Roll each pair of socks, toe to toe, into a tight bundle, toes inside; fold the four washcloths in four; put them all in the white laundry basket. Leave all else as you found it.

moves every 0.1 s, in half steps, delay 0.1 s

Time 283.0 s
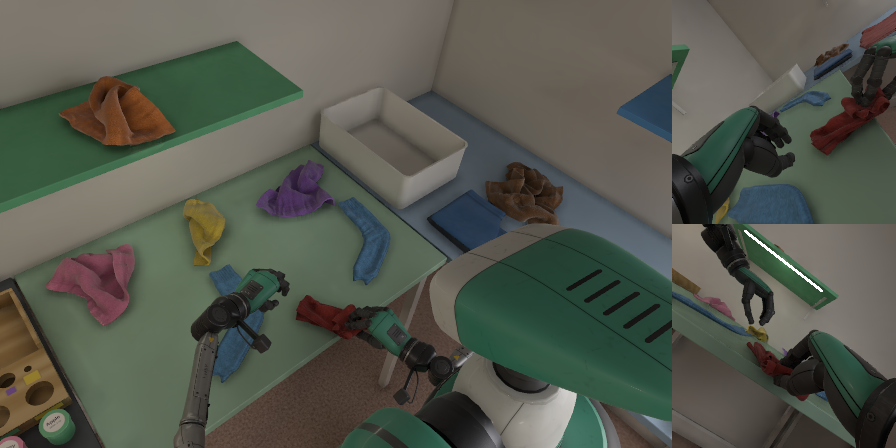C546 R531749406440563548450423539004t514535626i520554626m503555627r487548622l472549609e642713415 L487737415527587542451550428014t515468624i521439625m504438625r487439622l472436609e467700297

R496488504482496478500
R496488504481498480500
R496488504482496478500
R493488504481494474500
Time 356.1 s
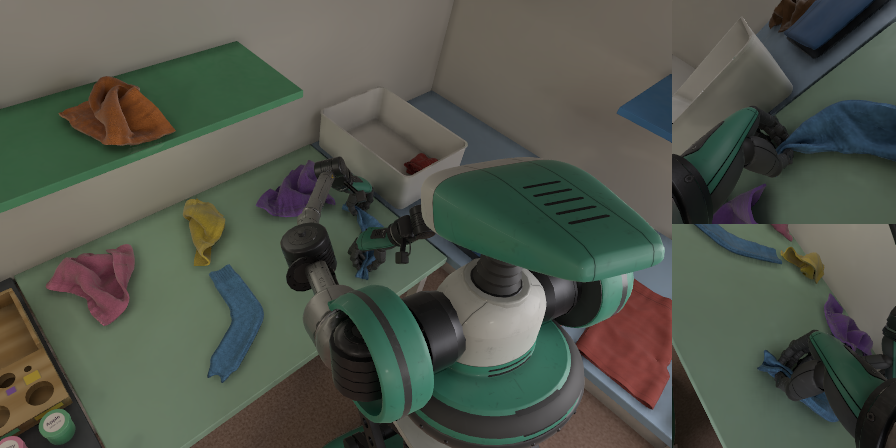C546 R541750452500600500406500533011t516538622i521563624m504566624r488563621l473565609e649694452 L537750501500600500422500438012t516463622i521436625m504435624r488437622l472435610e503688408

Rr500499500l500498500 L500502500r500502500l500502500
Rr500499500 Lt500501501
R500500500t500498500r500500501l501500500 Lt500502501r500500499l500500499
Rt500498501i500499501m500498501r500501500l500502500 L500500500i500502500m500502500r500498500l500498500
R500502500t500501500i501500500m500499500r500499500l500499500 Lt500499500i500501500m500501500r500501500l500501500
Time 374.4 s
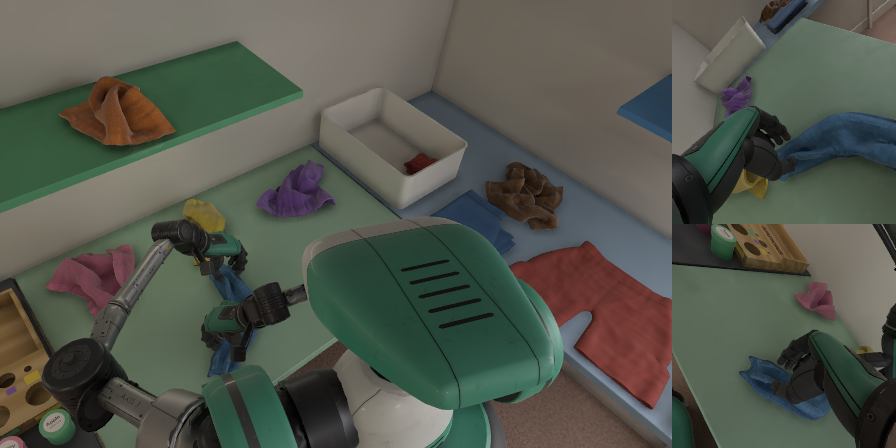C546 R461741386500600500406500533024t515526625i521566626m504565625r487566622l472568609e561699417 L457741433500600500422500438025t515474624i521434626m504433625r487434622l472432609e421687339

R494504503t500507498i500495499m500498499r500495500l500495500 L506502503t500495500i500506500m500505500r500505500l500505500
R496504501t501518494i500490497m500495498 L506502503t500495500m500505500
R494502500t500504500i500495500m500495500r500495500l500495500 L504502504t500496500i500505500m500505500r500506500l500505500
R493502501m500497501 L504502504t500495500m500504500
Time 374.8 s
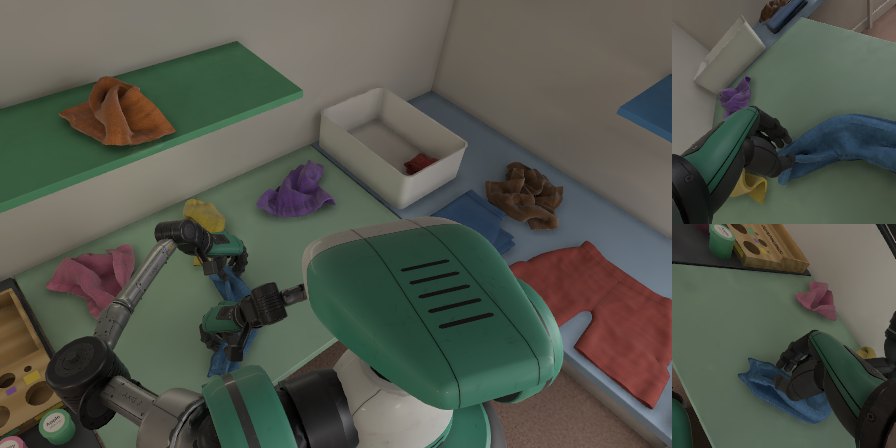C546 R460742386500600500406500533004t516539622i521557624m504560624r487561622l472563609e560699416 L458742434500600500422500438014t515469624i521440626m504440625r487439622l472437609e421687340

R494504503t499496503m500497501 L506504503t500495500m500503500
R496510501500500497500t500501500i500499500m500499500 L504510502499500501500t500494498i500504498m500502499
R499514499499500496500t501510497i500494498m500497499 L501514501496500504500t500498500i500501500m500501500
R500516500497500494500t500501500i500499500m500499500 L501516501497500506500i500499500
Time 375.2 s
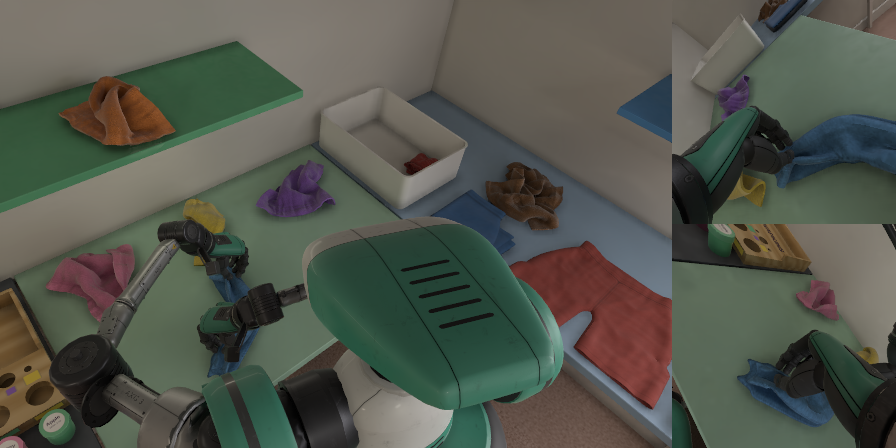C546 R459744386502600500406502533005t515537624i521557625m504557625r487558622l472560609e559699416 L459743435499600499422499438003t515462624i521445625m504443625r487443622l472440609e422688341

R500516503497500494500i500501500 L501516501497500506500
R499516501499500496500i500503501m500501501 L501516499497500506500i500499500
R499516499499500496500t500496500i500504500m500503500r500502500l500502500 L500514500497500506500t500502500i500498500m500498500r500497500l500498500
R501510499499500496500t500497500 L500510500497500503500i500498500
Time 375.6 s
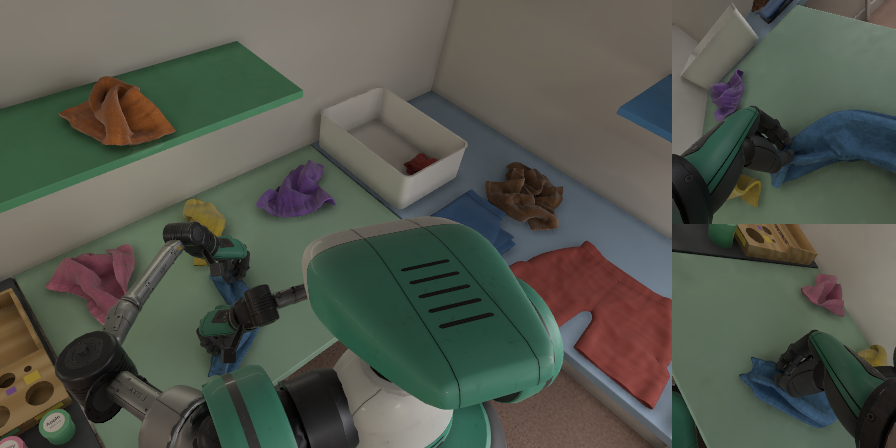C546 R459747387505600498406506533004t515537624i521556625m504557625r487558622l472560609e558700415 L459747435495600496422494438005t515463624i521443625m504443625r487443622l472440609e423688343

R504504499499500496500t500497500 L499504499499500501500t500502500i500498500m500497500
R504500499t500497500i500503500m500503500r500503500l500503500 L496502496499500501500t500503500i500497500m500497500r500497500l501497500
R506500497t500496500i500503500m500503500r500503500 L496500496
R506500497t500495500i500505500m500504500r500504500l501504500 L496500496t500505500i500495500m500496500r500496500l500496500
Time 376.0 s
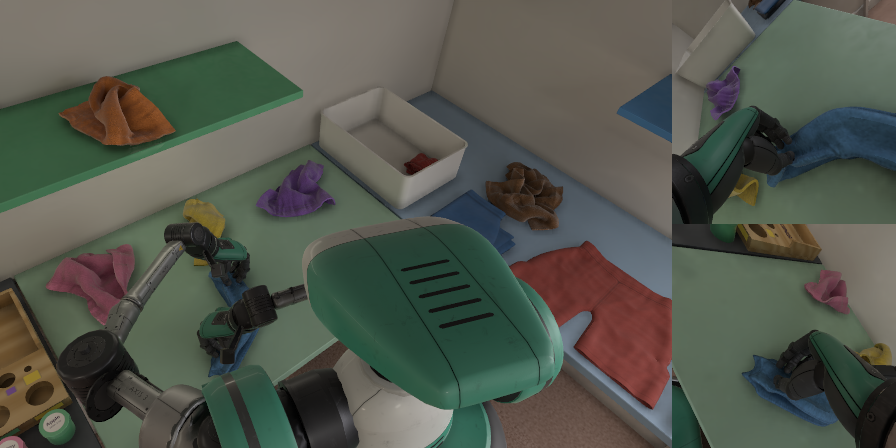C546 R460748386508600497406508533011t515534624i521560625m504560625r487561622l472563609e557701414 L458748434494600495422492438011t515466624i521440625m504440625r487439622l472437609e424688343

R506502497501500501500t500497500i500503500 L496500496501500499500t500502500i500498500m500498500r500498500l500498500
R507500496501500504500t500495500i500505500m500505500r500505500l500505500 L495500494503500497500t500505500i500495500m500495500r500495500l500495500
R507500496501500504500t500497500l500503500e511498506 L495500494504500496500t500502500i500498500m500498500r500498500l500498500
R507500499501500504500t500495500i500505500m500505500r500505500l500505500 L494500497t500506500i500494500m500494500r500494500l500494500
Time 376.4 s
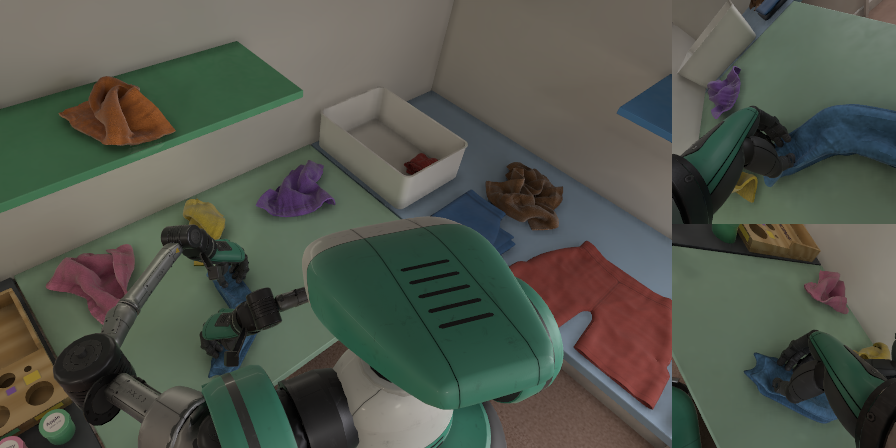C546 R461749386506600498406506533021t515529624i521565625m504565625r487566622l473568609e559701415 L457748433495600496422494438020t515470624i521436625m504436625r487435622l473433609e423688342

R506500497503500506500 L494500497502500496500l500496500
R506502497503500506500 L497500497503500494500
R504502499501500507500 L497502497504500493500
R501502499501500504500
